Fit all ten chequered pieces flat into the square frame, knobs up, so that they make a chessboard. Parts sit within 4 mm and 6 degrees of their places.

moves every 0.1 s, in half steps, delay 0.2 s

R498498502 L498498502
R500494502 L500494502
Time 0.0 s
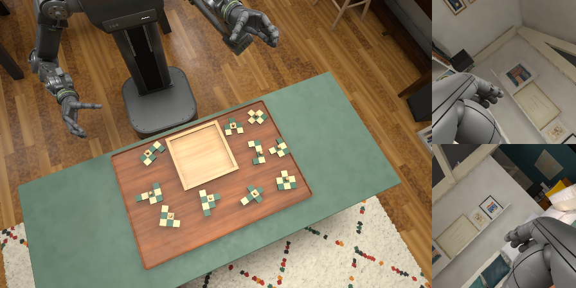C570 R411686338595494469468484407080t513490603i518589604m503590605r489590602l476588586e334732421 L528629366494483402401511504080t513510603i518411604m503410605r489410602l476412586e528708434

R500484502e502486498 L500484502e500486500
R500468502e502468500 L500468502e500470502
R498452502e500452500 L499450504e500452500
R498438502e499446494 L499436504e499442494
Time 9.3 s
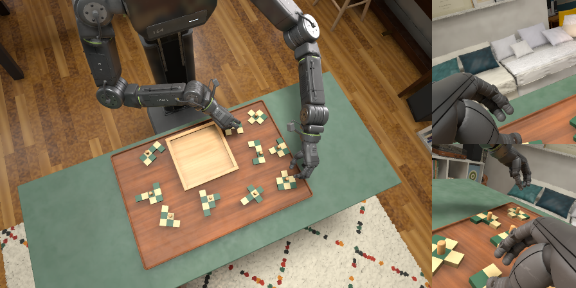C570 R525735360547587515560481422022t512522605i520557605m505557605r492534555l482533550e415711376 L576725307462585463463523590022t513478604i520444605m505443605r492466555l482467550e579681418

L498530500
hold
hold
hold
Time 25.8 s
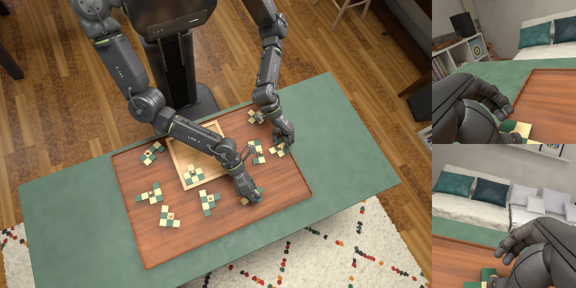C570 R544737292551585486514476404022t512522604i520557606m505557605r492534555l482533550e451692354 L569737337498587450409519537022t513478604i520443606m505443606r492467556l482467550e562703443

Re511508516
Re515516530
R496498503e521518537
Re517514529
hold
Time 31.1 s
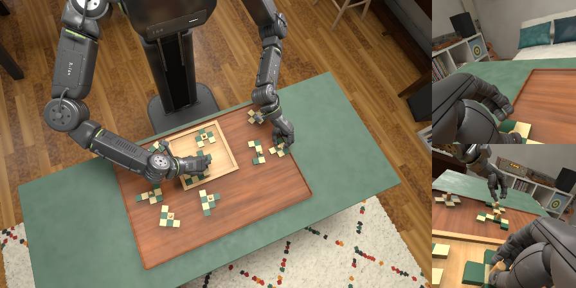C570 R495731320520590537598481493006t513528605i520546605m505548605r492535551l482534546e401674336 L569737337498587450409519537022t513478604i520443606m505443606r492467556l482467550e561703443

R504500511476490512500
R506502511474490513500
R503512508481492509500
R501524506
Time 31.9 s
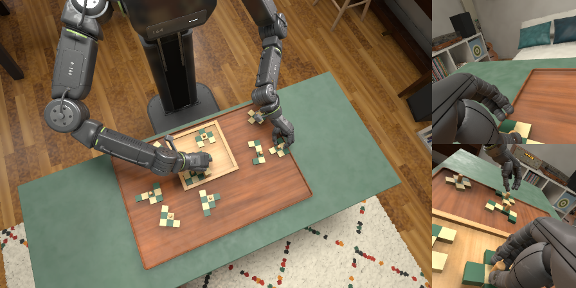C570 R495735321510597523599489502006t513529605i520547606m505548605r492535551l482534546e403672334 L569737337498587450409519537022t513478604i520443606m505443606r492467556l482467550e561703443

R500516502
R498512502
R498508500
R498506498
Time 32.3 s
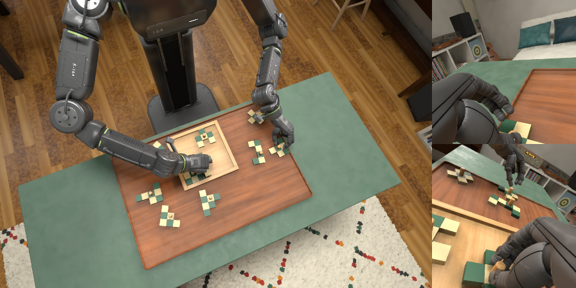C570 R495740321510597523599489503006t513529605i520547606m505548605r492535551l482534546e404674335 L569737337498587450409519537022t513478604i520443606m505443606r492467556l482467550e561703443

R497504496498502500500
hold
R498500498
hold
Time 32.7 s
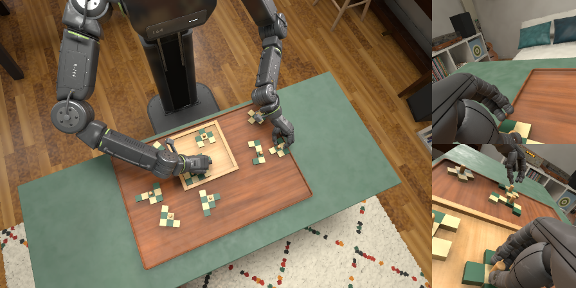C570 R495741321510597523599489502006t513529605i520547606m505548605r492535551l482534546e405675336 L569737337498587450409519538022t513478604i520443606m505443606r492467556l482467550e561703443

hold
R500500502
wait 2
Rt501502499i500499499m500499499 L500514502t500495500i500507500m500506500
R498498502t500501500i500501500m500500501 L502528502
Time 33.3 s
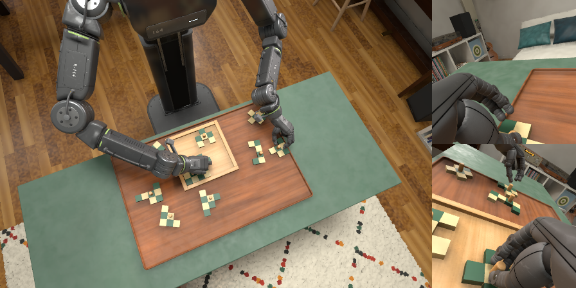C570 R495742320510597523599489502006t513529605i520546606m505548605r492535551l482534546e405675336 L569737337498587450409519538022t513478604i520443606m505443606r492467556l482467550e561703443

R498496502t500499500m500501500 L500536502t500495500i500507499m500506499
R498492502t500498500i500502500m500502500 L500530502t500496500i500507499m500506499
R498472500502504500500t500497500i500502500m500503500e492480491 L498522502t500496500i500506500m500506500
R491454495502510500500t500497500i500503500m500503500 Lt500496500i500505500m500505500
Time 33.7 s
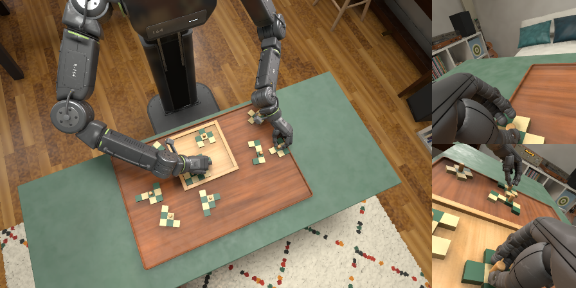C570 R495741320510597523599489502009t513527605i520548606m505549605r492535551l482534546e404675336 L570742337498587450409519537009t513473605i520452605m505450605r492467556l482467550e560704443

R466456482506526499500t500494500i500509500m500507500r500500502l500500501 Lt500498499i499502499m500500499
R441470468510542496500t500496500r500499502l500499503 Lr500500499l500500499
R423488457511554494500r500499504 L498500502r500499498
R417496454511560492500i499501500l501499502 Lm500501500
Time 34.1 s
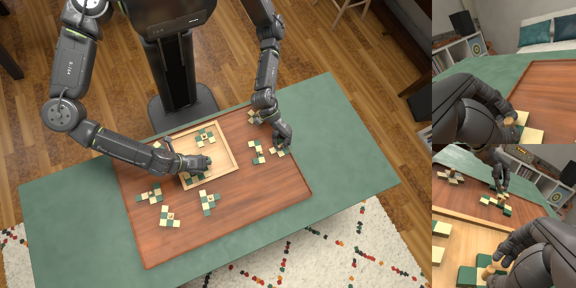C570 R492735318513596523599489492019t513523605i520554606m505554605r492534552l482534546e401671335 L570744337498587450409519538006t513472605i520454606m506452605r492467556l482467550e559704443

R414498452511560492500l501500501 Ll500500499
R414498452510560490500r500500501l500500501e432474528 L500496502r500500499
R414500452508560490500l500500501 L500478502
R414500452506562491500 L500458500500502500500
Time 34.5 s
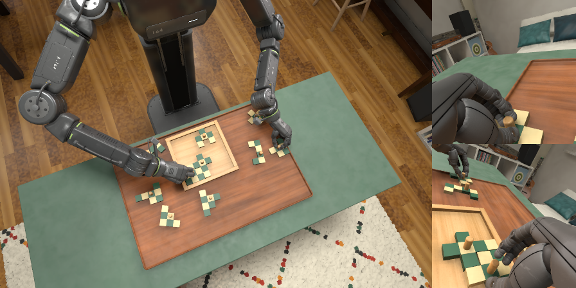C570 R479734310525594523590486459023t513521605i520557606m505557605r492534555l482533549e387668339 L569744337498587450409519538006t513472604i520454605m506451605r492466554l482467548e559704443

R415500454506562489500t500501500 L500450500502516500500
R417500456506560487500 L502454502504532499500e555460511
R419502457506560487500 L504464501504546499500e570446514
R421502457504560487500 L504470501504552499500e575436513
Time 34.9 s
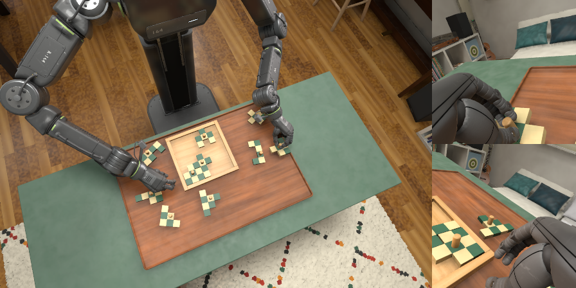C570 R463735300539591514565484426022t513522605i519557606m505557605r492534555l482533550e375663345 L569737337494587451413519545007t513472604i520453605m506451605r492466553l482467548e564701444

R426510458500556490500 L502472500504556499500
R435518465498548490500 L502474500504558499500
R455516475499532494500 L500474498504558497500
L497478496504558497500
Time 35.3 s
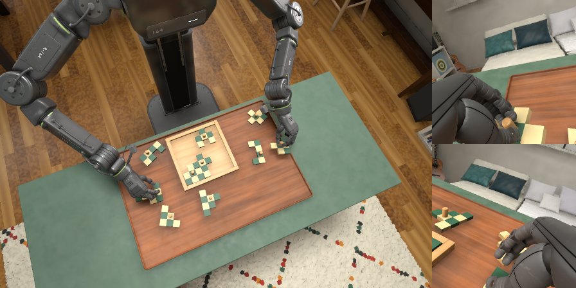C570 R452735294548588504540482410022t513522605i519557606m505557605r492534555l482533550e369668353 L569733337482588457428518567007t513472604i520453605m506451605r492466553l482467548e573693446

L495488497504558497500
R498502500 L495502495504558499500
L495512497504558497500
L498518498504558497500
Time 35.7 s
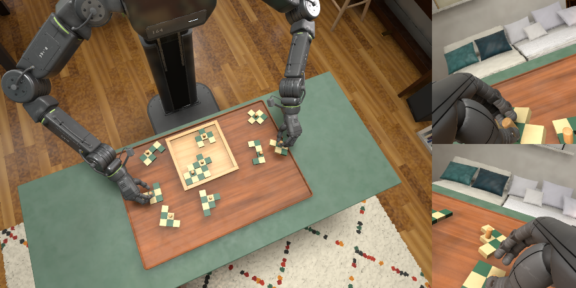C570 R448737291550587498530481407022t513522605i519557606m505557605r492534555l482533550e368673358 L568730336471590467455517588007t513472604i520453605m506451605r492466553l482467548e583681444

L504520497503556495500
L508520497501554496500
L507520495499554496500
L502518498499550496500
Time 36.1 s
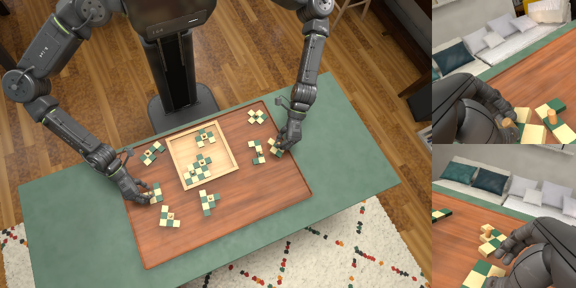C570 R448737291549587498530481407022t513522605i519557606m505557605r492534555l482533550e368673359 L567734336463591481488515598007t513472604i520453605m506451605r492466553l482467548e589670437

L496512499498536498500
hold
hold
L498498502500502500500
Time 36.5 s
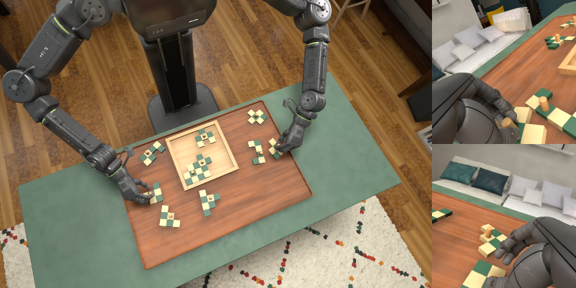C570 R448737291549587498530481407022t513522605i519557606m505557605r492534555l482533550e368673359 L568737336462592491513515598007t513472604i520453605m506451605r492466553l482467548e587673431

hold
L500498502
hold
L500502502499500494500
L498506502496500487500
L496510503493502481500
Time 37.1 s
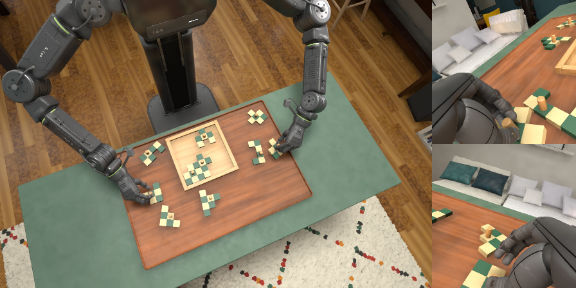C570 R448737291549587498530481407022t513522605i519557606m505557605r492534555l482533550e368673359 L567737336461592492515515598007t513472604i520453605m506451605r492466553l482467548e587674431

L496510503490502477500
L496514503493502481500
L496520503
L499524504497500494500
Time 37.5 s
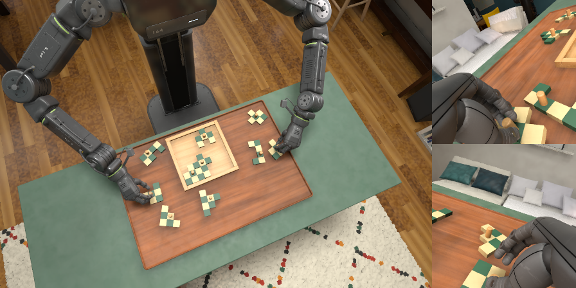C570 R448737291549587498530481407022t513522605i519557606m505557605r492534555l482533550e368673359 L567739336470595489517517597007t513472604i520453605m506451605r492466553l482467548e587673431

L501520504
L500512502
hold
L498502500
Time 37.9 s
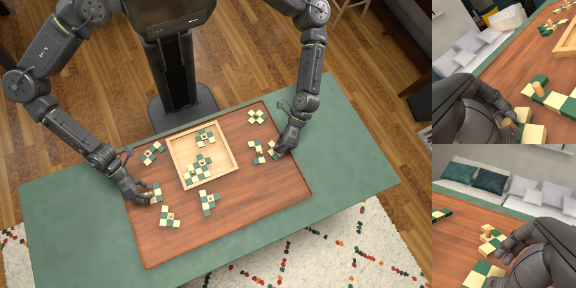C570 R448737291549587498530481407022t513522605i519557606m505557605r492534555l482533550e368673359 L567743336475596487518518597007t513472604i520453605m506451605r492466553l482467548e586674431

hold
hold
hold
hold
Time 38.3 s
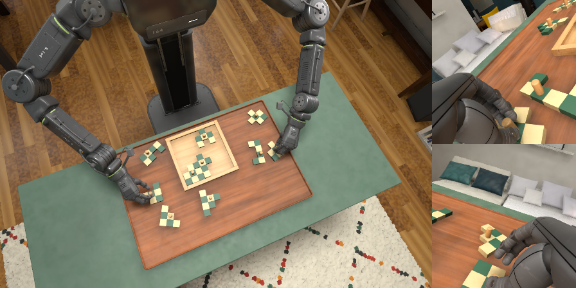C570 R448737291549587498530481407022t513522605i519557606m505557605r492534555l482533550e368673359 L567743336475596487518518597007t513472604i520453605m506451605r492466553l482467548e586675431

hold
L501500504
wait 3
L500498502
L500496502t500499500
Lt500501500i500499500m500499500
L500492502t500501500i500498500m500498500
L498476502500498500500t500502500i500497500m500497500e510480498
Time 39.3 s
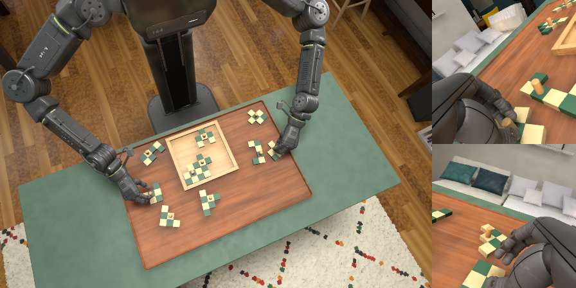C570 R448737291549587498530481407022t513522605i519557606m505557605r492534555l482533550e368673359 L568743336475596487518518597008t513473604i520453605m506451605r492466553l482467548e586675431

L498460502500492500500t500503500i500497500m500497500
L500460502501476504500t500506500i500492500m500493500r500500501l500500501
L501472504501460508500t500504500
L497484505500448512500t500502500r500500502l500500501
